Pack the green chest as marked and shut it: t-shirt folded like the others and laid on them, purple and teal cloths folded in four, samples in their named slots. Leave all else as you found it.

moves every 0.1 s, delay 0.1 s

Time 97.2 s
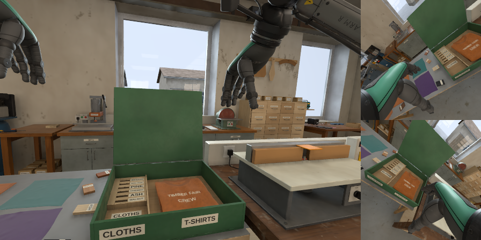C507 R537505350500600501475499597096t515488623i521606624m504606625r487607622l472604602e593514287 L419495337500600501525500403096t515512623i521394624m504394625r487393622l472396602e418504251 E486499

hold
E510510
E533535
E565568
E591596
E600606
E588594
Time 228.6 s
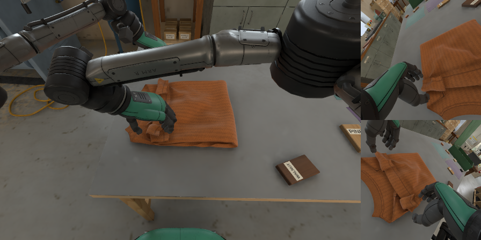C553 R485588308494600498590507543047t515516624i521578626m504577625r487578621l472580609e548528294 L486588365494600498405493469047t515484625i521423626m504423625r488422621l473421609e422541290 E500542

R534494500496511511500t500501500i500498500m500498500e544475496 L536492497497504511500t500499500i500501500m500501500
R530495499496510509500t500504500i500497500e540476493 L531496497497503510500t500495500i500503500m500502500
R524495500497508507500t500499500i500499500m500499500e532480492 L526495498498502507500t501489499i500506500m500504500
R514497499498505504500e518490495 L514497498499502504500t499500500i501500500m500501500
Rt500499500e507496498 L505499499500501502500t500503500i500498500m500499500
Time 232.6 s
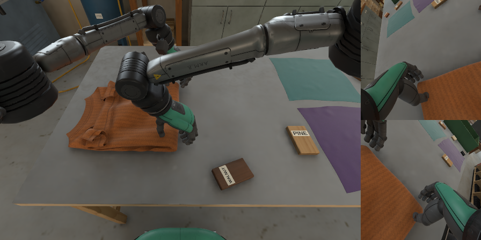C553 R497599309478597495595522521042t515518624i521575626m504575625r487576622l472578609e562522294 L499599363478597495405477479042t515481624i521425625m504425625r488424621l473422609e439543294 E500542

R500514499 L499514500
R500511500 L500511499
R500508500 L500508500
R500504500 L500504500
hold
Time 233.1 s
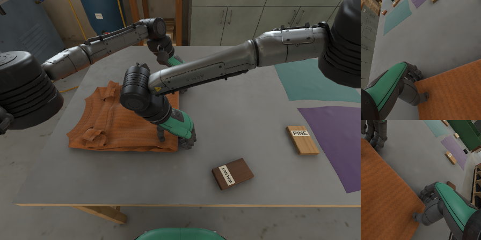C553 R496606309478597495595523521042t515518624i521575626m504575625r487576622l472578609e560526294 L498606363478597495405477479042t515482624i521425625m504425625r488424621l473422609e440546294 E500542

hold
hold
R499501499500500501500t500505500i500494500m500495500r500495500l500495500 L498501500500500501500t500495500i500504500m500505500r500504500l500506500
R498501499500500502500 L497501499500500502500
R497501499499500503500t500505500i500494500m500495500r500495500l500495500 L497501499499500503500i500504500m500505500r500504500l500505500
R497501500499500503500t499505500i500494500m500495500r500495500l500495500 L497501499499500504500t500496500i500504500m500505500r500504500l500505500
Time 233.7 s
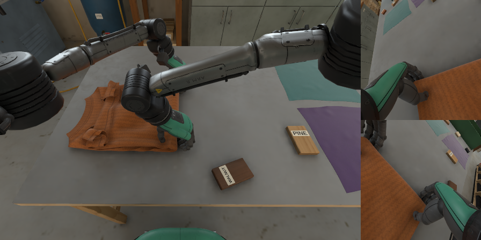C553 R496607309476597495595524521034t516522625i521570626m504571625r487572621l472574609e561526294 L498606363477597495405476479034t515478624i521429625m504429625r488428621l472427609e440546294 E500542

R497501500499500504500i500494500m500495500r500495500l500495500 L497501499499500504500t500496500i500504500m500505500r500504500l500505500
R497500499499500504500t500504500i500494500m500495500r500495500l500495500 L497501499499500505500t500496500m500505500r500504500l500505500
R498500499499500504500t500505500i500494500m500495500r500495500l500495500 L497500500499500505500t500496500i500503500m500505500r500504500l500505500
R498500499499500505500t500505500i500494500m500495500r500495500l500495500 L497500500499500505500t500496500i500503501m500505500r500504500l500505500
R497500499499500505500t500505500i500493500m500495500r500495500l500495500 L497500499499500505500t500495500i500503501m500505500r500504500l500505500
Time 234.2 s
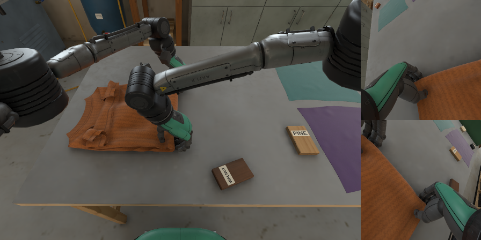C553 R494607309470595493593531520021t515527625i521562626m504564625r487564622l472566609e563527294 L496606362470595493407469479024t515474624i521434625m504436625r488434621l472434609e442545294 E500542

R497500499499500505500t500506500i500493500m500495500r500495500l500495500 L498500499499500505500t500495500i500504500m500505500r500504500l500505500
R497500499499500505500t500506500i500492499m500495500r500495500l500495500 L498500499499501506500t500495500i500506500m500506500r500504500l500505500
R498500499499500506500t500507500i500491499m500495500r500495500l500494500 L497500500499500506500t500494500i500506500m500506500r500504500l500505500
R498500499498500506500t500508499i500491498m500494500r500495500l500494500 L498499500499500506500t500494500i500506500m500506500r500504500l500505500
R498500499498500505500t500510499i500491498m500494500r500495500l501494500 L498499499499500505500t500493499i500507499m500507499r500504500l500505500
